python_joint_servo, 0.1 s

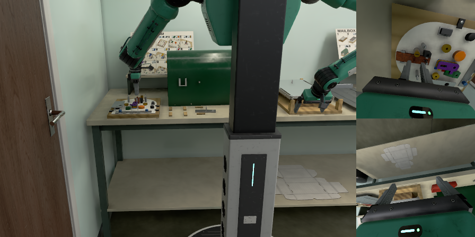R joints -17 75 -70 130 -41 -59 108, 201 -342 94, 59 0 -81, 0 100 0, 110. L joints 36 32 -23 53 39 -84 87, 652 487 75, 0 0 -100, -100 0 0, 26. Torso joints 901. Base. Camera -1178 273 532, 95 -1 -32, -2 -100 -1
right.servo_j([-0.296, 1.305, -1.226, 2.277, -0.709, -1.028, 1.881])
right.gripper.move(0.110)
left.servo_j([0.621, 0.560, -0.397, 0.933, 0.680, -1.459, 1.517])
left.gripper.move(0.026)
torso.move(0.901)
base.move(0.000, 0.000, 0.000)

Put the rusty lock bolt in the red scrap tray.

right.servo_j([-0.297, 1.306, -1.226, 2.277, -0.711, -1.028, 1.881])
left.servo_j([0.629, 0.555, -0.399, 0.922, 0.674, -1.453, 1.514])
base.move(0.000, 0.000, -0.001)
